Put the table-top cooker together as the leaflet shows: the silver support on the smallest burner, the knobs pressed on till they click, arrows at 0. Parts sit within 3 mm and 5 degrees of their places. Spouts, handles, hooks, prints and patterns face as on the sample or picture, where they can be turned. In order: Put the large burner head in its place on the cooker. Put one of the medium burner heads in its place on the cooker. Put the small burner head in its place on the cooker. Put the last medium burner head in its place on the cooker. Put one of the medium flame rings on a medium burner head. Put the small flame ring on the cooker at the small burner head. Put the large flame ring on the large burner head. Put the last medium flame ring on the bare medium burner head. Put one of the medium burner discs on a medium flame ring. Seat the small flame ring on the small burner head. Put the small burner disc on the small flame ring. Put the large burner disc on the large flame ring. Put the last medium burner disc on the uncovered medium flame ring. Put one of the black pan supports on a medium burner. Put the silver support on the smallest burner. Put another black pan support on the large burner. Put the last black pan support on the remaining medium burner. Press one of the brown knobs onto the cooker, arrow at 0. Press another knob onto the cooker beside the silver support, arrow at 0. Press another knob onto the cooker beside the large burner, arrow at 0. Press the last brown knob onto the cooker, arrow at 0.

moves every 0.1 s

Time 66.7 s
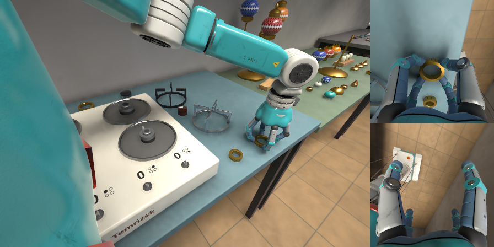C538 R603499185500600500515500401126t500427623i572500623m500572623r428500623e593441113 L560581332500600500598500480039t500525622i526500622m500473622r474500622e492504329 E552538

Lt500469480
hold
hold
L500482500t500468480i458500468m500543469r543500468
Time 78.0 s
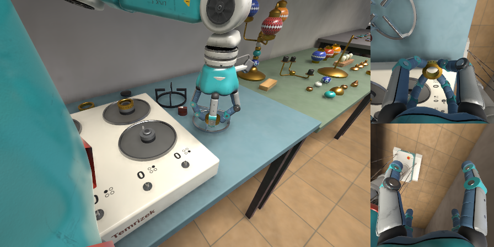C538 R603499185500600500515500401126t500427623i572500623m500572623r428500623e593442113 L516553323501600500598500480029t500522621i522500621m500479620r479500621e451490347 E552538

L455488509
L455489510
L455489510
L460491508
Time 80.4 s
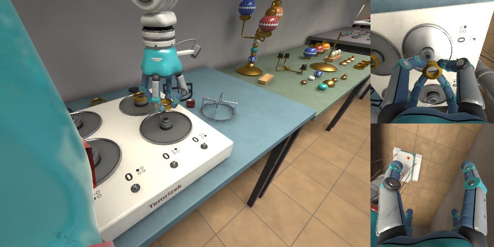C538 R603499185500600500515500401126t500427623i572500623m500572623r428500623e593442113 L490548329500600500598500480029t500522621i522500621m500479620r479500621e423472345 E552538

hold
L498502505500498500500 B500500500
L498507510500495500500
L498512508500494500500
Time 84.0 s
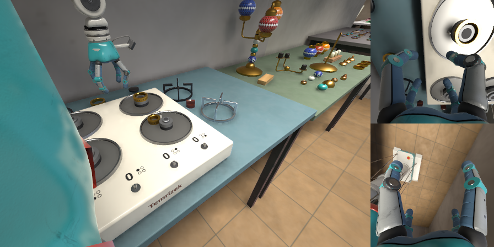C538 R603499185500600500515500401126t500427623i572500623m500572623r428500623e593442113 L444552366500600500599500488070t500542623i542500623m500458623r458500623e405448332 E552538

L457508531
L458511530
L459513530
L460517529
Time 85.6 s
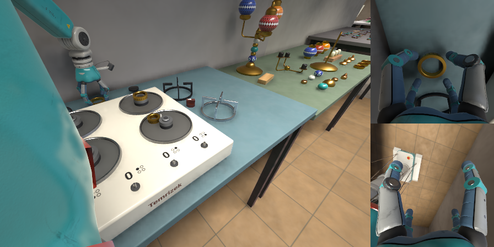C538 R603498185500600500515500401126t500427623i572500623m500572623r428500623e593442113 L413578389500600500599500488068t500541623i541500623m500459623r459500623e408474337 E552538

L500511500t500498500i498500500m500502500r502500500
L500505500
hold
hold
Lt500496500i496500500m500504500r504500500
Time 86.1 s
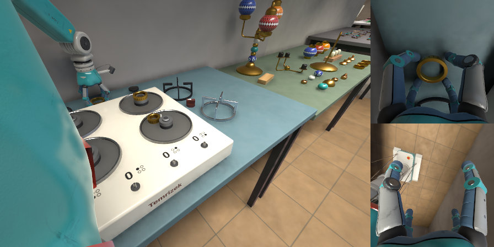C538 R603498185500600500515500401126t500427623i572500623m500572623r428500623e593442113 L413580390500600501599500488065t500539623i538500623m500461623r461500623e409476338 E552538

Lt500490500m500510500r510500500
Lt500490500i495500500m500510500
Lt500495500i495500500m500505500r505500500
Lt500501500i499500500m500499500r499500500
Lt500485495i481500494m500521493r520500493
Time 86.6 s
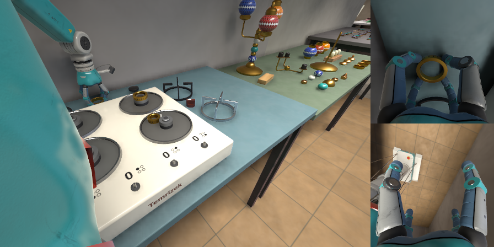C538 R603498185500600500515500401126t500427623i572500623m500572623r428500623e593442113 L413580390500600500599500488054t500533624i534500623m500466623r466500623e409476338 E552538

Lt500471487i463500482m500538481r538500481
Lt500463479i454500469m500548467r548500467
Lm500547468r546500468
Lt500466481i456500472m500546470r545500470
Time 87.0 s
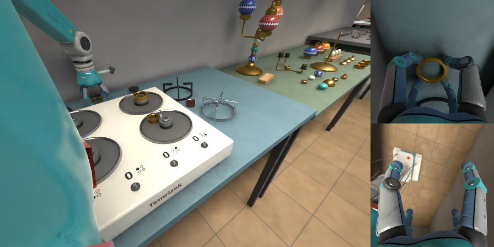C538 R603498185500600500515500401126t500427623i572500623m500572623r428500623e593442113 L413580390500600500599500488049t500531623i532500622m500468623r469500622e409476338 E552538

Lt500467481i457500473m500545471r544500471
Lt500467482i458500474m500544472r543500472
hold
L499496500
L500482500
L503466499
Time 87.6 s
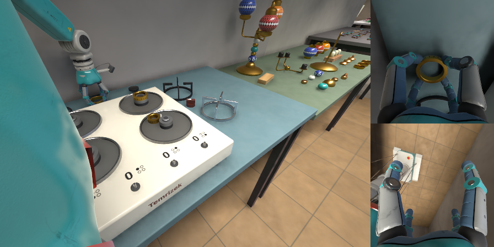C538 R603498185500600500515500401126t500427623i572500623m500572623r428500623e593442113 L413577389500600500599500488050t500531623i532500622m500468623r469500623e408474337 E552538

L515457495
L529458490
L538463487
L543469485
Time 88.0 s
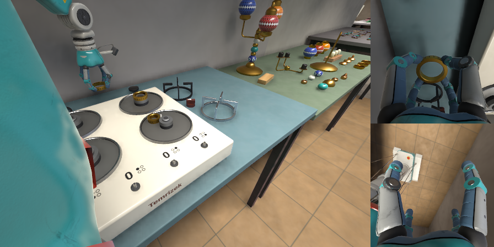C538 R603498185500600500515500401126t500427623i572500623m500572623r428500623e593442113 L424560386500600501599500488050t500531623i532500622m500468623r469500623e406458335 E552538

L547476484
L549481484
L550485483
L551490483t500468483i458500475m499544473r543500473
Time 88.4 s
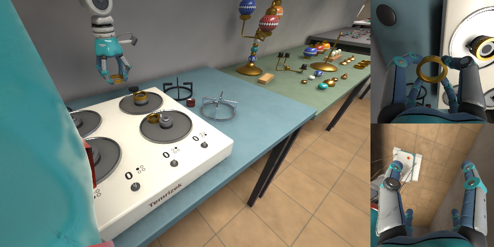C538 R603498185500600500515500401126t500427623i572500623m500572623r428500623e593442113 L445552378500600501599500488050t500531623i532500622m500468623r469500623e408454335 E552538

L552493482m499544473
L552495482m499544473
L551496482m499544473
L552497482e521517514
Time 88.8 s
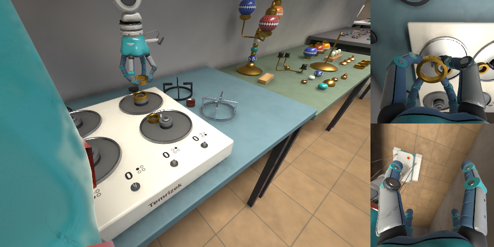C538 R603498185500600500515500401126t500427623i572500623m500572623r428500623e593442113 L468550371500600501599500488050t500531623i532500622m500468623r469500623e413460340 E552538

L552497482499500500500
L552497482
L551498482
L551497482
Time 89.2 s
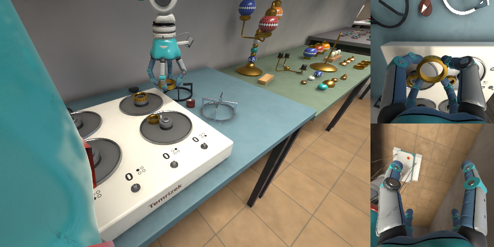C538 R603499185500600500515500401126t500427623i572500623m500572623r428500623e593442113 L491550363500600500599500488050t500531623i532500622m500468623r469500623e426470346 E552538

L551497482
L552497482
L552497482
L551497482
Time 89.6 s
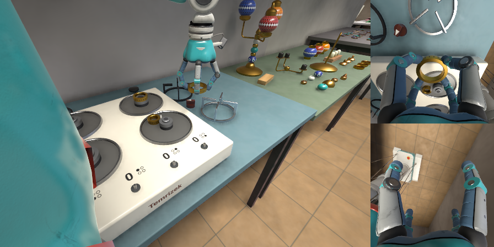C538 R603499185500600500515500401126t500427623i572500623m500572623r428500623e593442113 L514549355500600500599500488050t500531623i532500622m500468623r469500623e444479349 E552538

L551497482
L551497482
L551497482
L550497482m499544473
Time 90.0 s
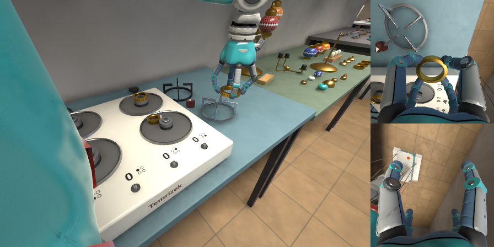C538 R603499185500600500515500401126t500427623i572500623m500572623r428500623e593442113 L537548347500600500599500488050t500531623i532500622m500468623r469500623e466484347 E552538

L546497483m499544473
L537497486m499544473
L521497492501500499500m499544473
Lm499544473
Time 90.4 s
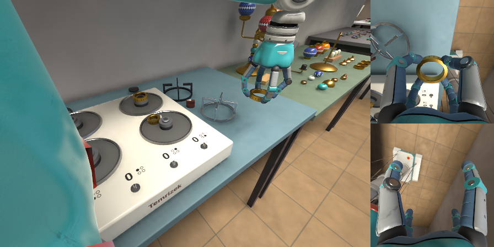C538 R603499185500600500515500401126t500427623i572500623m500572623r428500623e593442113 L553548341500600500599500488050t500531623i532500622m500468623r469500623e481486342 E552538

Lm499544473
Lm499544473
Lm499544473
Lm499544473 B494500506
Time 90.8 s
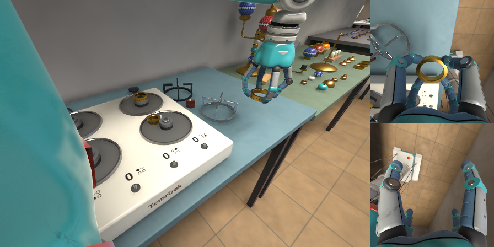C538 R603499185500600500515500401126t500427623i572500623m500572623r428500623e593442113 L553548342500600500599500488050t500531623i532500622m500468623r469500623e481486342 E552538

Lm498544473 B483500517
L497497498500500500500m498544473 B471499530
R495497497 L495496498m498544473 B460500541
Lm498544473 B452500550
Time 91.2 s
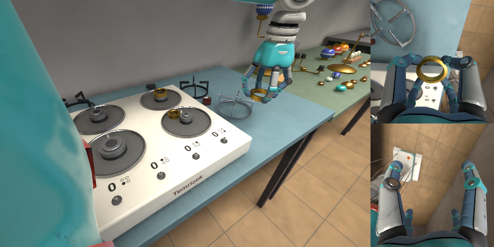C538 R603499185500600500515500401126t500427623i572500623m500572623r428500623e593442113 L553548342500600500599500488050t500531623i532500622m500468623r469500623e481486342 E552538

R500499500 Lm498544473 B445500563
Lm498544473 B440501571
R499499500 Lm498544473 B437501577
L499498499m498544473 B437501584
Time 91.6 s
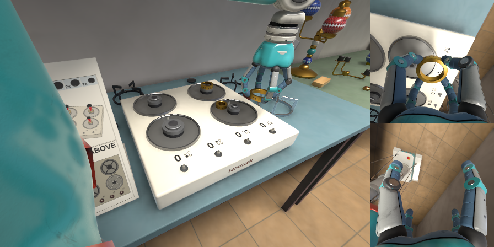C538 R604499185500600500515500401126t500427623i572500623m500572623r428500623e594442113 L553548342500600500599500488050t500531623i532500622m500468623r469500623e481486342 E552538

Lm498544473 B439502586
Lm498544473 B445502583
Lm498544473 B452503579
Lm498544473 B461503570
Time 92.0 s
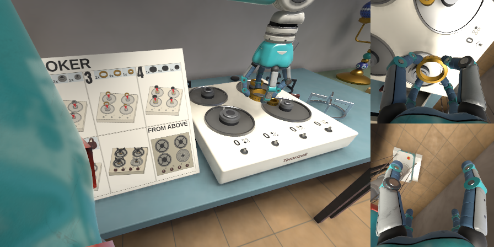C538 R603499186500600500515500401126t500427623i572500623m500572623r428500623e594442114 L553548342500600500599500488050t500531623i532500622m500468623r469500623e481486343 E552538

Lm498544473 B472504560
Li458499475m498544473 B485504548
R502500501 L502500501i458499475m498544473
Li458499475m498544473
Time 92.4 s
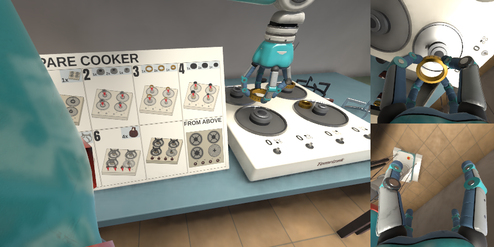C538 R603499186500600501515500401126t500427623i572500623m500572623r428500623e595442115 L553547342500600500599500488050t500531623i532500622m500468623r469500623e480486343 E552538

R501499499 L502499499i458499475m498544473
R498498496 L501497497i458499475m498544473
Li458499475m498544473
Li458499475m498544473
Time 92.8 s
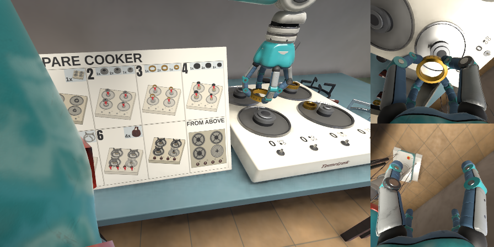C538 R603499185500600500515500401126t500427623i572500623m500572623r428500623e594442113 L554548342500600500599500488050t500531623i532500622m500468623r469500623e482486342 E552538

L500499500i458499475m498544473
Li458499475m498544473
Li458499475m498544473
Li458499475m498544473
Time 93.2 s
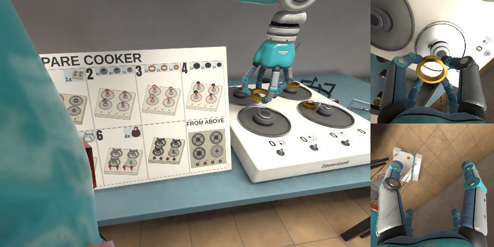C538 R603499185500600500515500401126t500427623i572500623m500572623r428500623e593442113 L553548341500600500599500488050t500531623i532500622m500468623r469500623e481486342 E552538

L502499498500502500500i458499475m498544473 B500500500
L507499495500508500500i458499475m498544473
L510500493500514500500i458499475m498544473
L511504494500515500500i458499475m497544473r543499473
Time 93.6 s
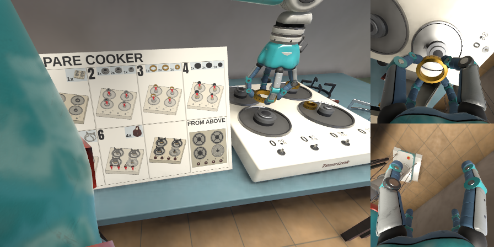C538 R603499185500600500515500401126t500427623i572500623m500572623r428500623e594442113 L556548340500600500597500477050t500531623i532500622m500468623r469500623e485486341 E552538

L509509495500515500500i458499475m497544473r543499473
L505511497500515500500i458499475m497544473r543499473
L501510498500513499500i458499475m497544473r543499473
L499505498500507499500i458499475m497544473r543499473
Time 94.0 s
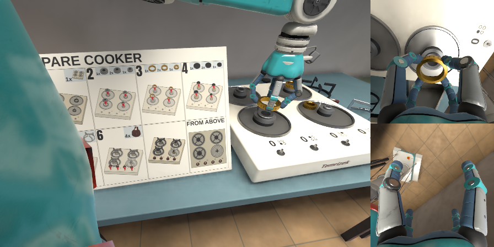C538 R603499185500600500515500401126t500427623i572500623m500572623r428500623e593442113 L559553339500600500590500457050t500531623i532500622m500468623r469500623e487488339 E552538

Li458499475m497544473r543499473
L500498500i458499475m497544473r543499472
Li459499475m497544473r543499472
Li459499475m497544473r543499472
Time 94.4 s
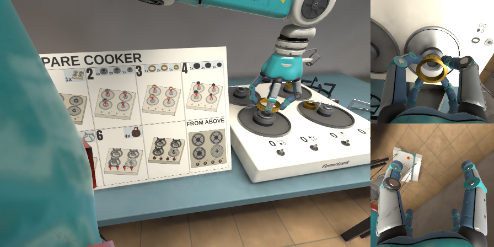C538 R603499185500600500515500401126t500427623i572500623m500572623r428500623e593442113 L559553338500600500589500455050t500531623i532500622m500468623r469500623e487488339 E552538

Li458499475m497544473r543499472
Li458499475m497544473r543499472
L499503499i458499475m497544473r543499472
L499509499i458499475m497544473r543499472
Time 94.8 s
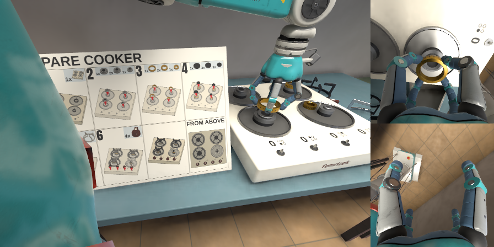C538 R603499185500600500515500401126t500427623i572500623m500572623r428500623e593442113 L559554338500600500589500455050t500531623i532500622m500468623r469500623e487488339 E552538

L499510499i459499475m497544473r543499472
L500508499i459499475m497544473r543499472
L500506500i459499475m497544473r543499472
L499505500i459499475m497544473r543499472
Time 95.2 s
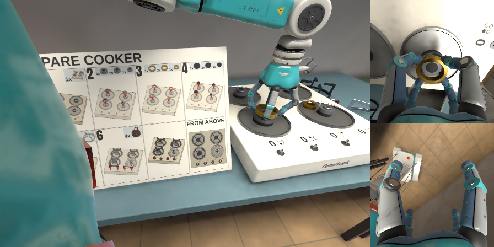C538 R603499185500600500515500401126t500427623i572500623m500572623r428500623e593442113 L559558338500600500589500455050t500531623i532500622m500468623r469500623e488491338 E552538

L499504499i459499475m497544472r543499472
L499503499i459499475m497544472r543499472
L500501500i459499475m497544473r543499472
Li459499475m497544473r543499472
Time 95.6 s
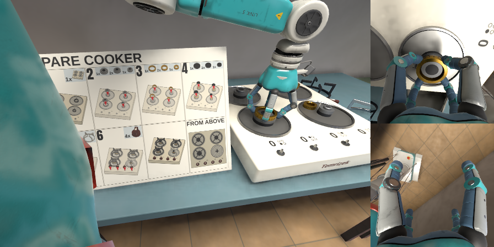C538 R603499185500600500515500401126t500427623i572500623m500572623r428500623e593442113 L559560338500600500589500455050t500531623i532500622m500468623r469500622e488491337 E552538

Li459499475m497544473r543499472
Li459499475m497544472r543499472
L499500499t500472486i463499480m498539478r539499477
Lt500488496i483499495m499519494r519499494
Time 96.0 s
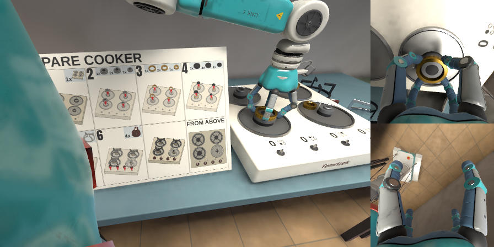C538 R603499185500600500515500401126t500427623i572500623m500572623r428500623e593442113 L559560338500600500589500455050t500531623i532500622m500468623r469500622e488491337 E552538

Lt500501500i500500501m500500501r500500501
L499500500t500502500i501500500m500498500r498500500
Lt500502500i502500500m500497500r498500500
Lt500503500i503500500m500497500r497500500
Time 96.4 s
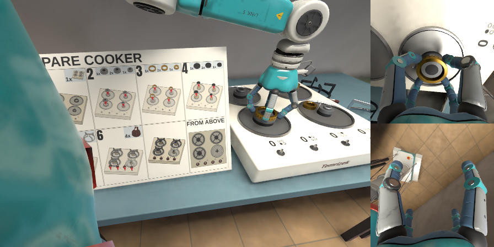C538 R603499185500600500515500401126t500427623i572500623m500572623r428500623e593442113 L559560338500600500589500455055t500534623i534500623m500465623r466500623e488491337 E552538

Lt500503500i503500500m500497500r497500500
Lm500498500
Lt500502500r498500500
Li501500500
L500497500t500500501i499500500m500501500r501500500
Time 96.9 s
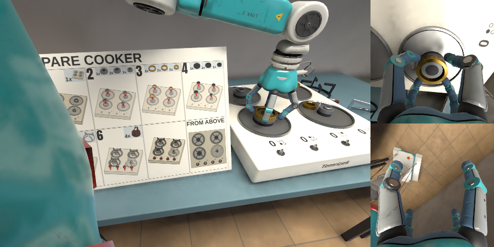C538 R603499185500600500515500401126t500427623i572500623m500572623r428500623e593442113 L559561338500600500589500455061t500537623i537500623m500462623r463500623e488492337 E552538

L499485500r501500500
L498470502t500499500i499500500
L492470517
L485480536
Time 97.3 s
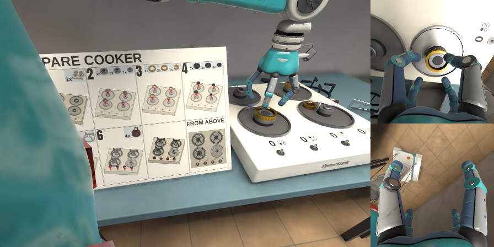C538 R603499185500600500515500401126t500427623i572500623m500572623r428500623e593442113 L557551344500600500589500455060t500536623i536500623m500463623r464500623e486487340 E552538

L479492547500500501500
L477499549
L475503547
L472503545
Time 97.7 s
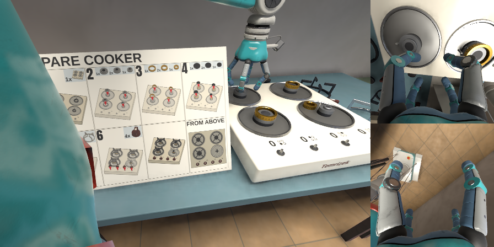C538 R603499185500600500515500401126t500427623i572500623m500572623r428500623e593442113 L546551365500600500589500455060t500536623i536500623m500463623r464500623e479485343 E552538

L465503540
L459503533
L455503526
L451504522
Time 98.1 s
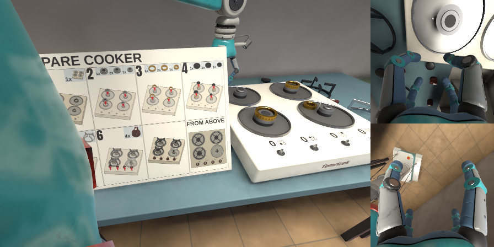C538 R603499185500600500515500401126t500427623i572500623m500572623r428500623e593442113 L528553379500600500589500455060t500536623i536500623m500463623r464500623e467484347 E552538

L450504521
L450503520
L449504514
L448504507
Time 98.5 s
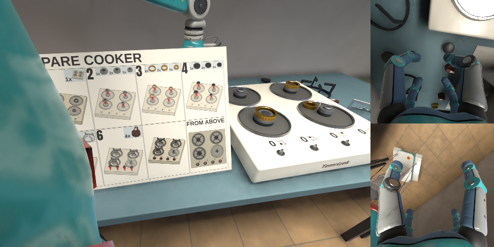C538 R603499185500600500515500401126t500427623i572500623m500572623r428500623e593442113 L506555386500600500589501455060t500536623i536500623m500463623r464500623e449482349 E552538

L447504499
L447504492
L448504484
L450504480
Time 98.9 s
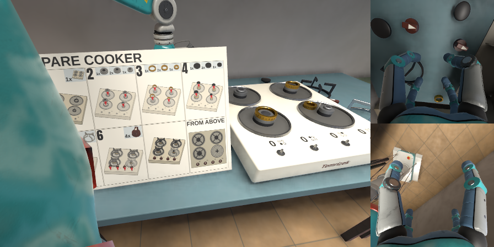C538 R603499185500600500515500401126t500427623i572500623m500572623r428500623e593442113 L483557382500600501589501455060t500536623i536500623m500463623r464500623e429476347 E552538

L451504477
L452504476
L452505476
L452506476
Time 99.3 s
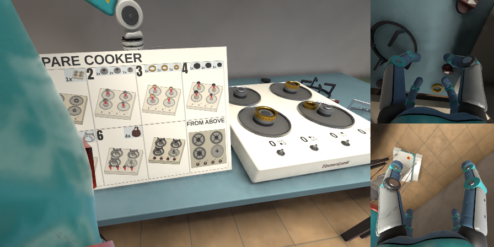C538 R603499185500600500515500401126t500427623i572500623m500572623r428500623e593442113 L462560372499600501589501455060t500536623i536500623m500463623r464500623e414466340 E552538

L452508476
L452509476
L452510477
L453511477
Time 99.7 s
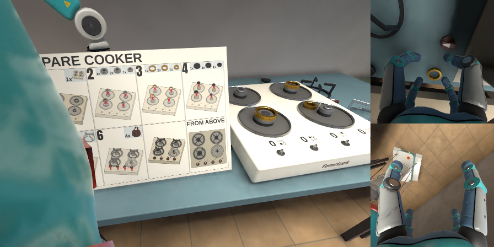C538 R603499185500600500515500401126t500427623i572500623m500572623r428500623e593442113 L441565361499600501589501455060t500536623i536500623m500463623r464500623e406455334 E552538

L458512479
L464511482
L477507489
hold
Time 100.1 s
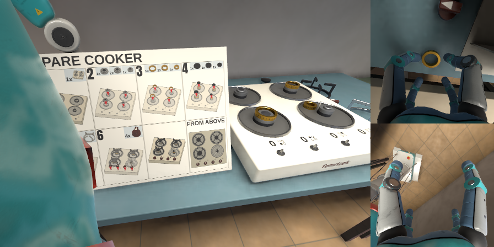C538 R603499185500600500515500401126t500427623i572500623m500572623r428500623e593442113 L428569355500600500589501455060t500536623i536500623m500463623r464500623e404452332 E552538

L499499499
hold
hold
hold
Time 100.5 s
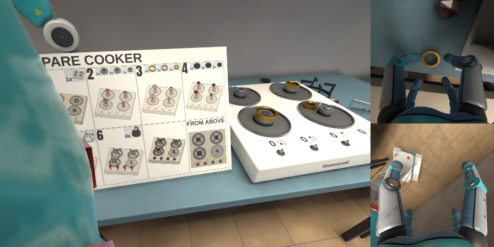C538 R603499185500600500515500401126t500427623i572500623m500572623r428500623e593442113 L428569355499600500589501455060t500536623i536500623m500463623r464500623e404451332 E552538

hold
L501499501
hold
hold
